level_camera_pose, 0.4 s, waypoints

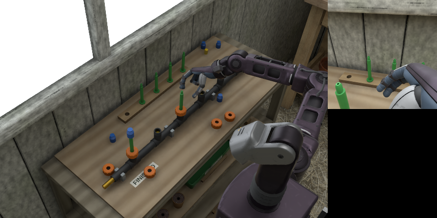R 91 935 938, -48 78 -41, -65 0 76, 45, tips 12 11 104, 20 67 105, 6 68 105, -9 34 55, -18 33 49. Base. Camera 1960, 0 74 67, 100 -1 0
R523734485452578459435500576045t500500500i500500500m500500500r500500500l500500500 B500500500

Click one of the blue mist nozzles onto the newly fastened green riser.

R507729487473588460418500557045i500501500l500500501
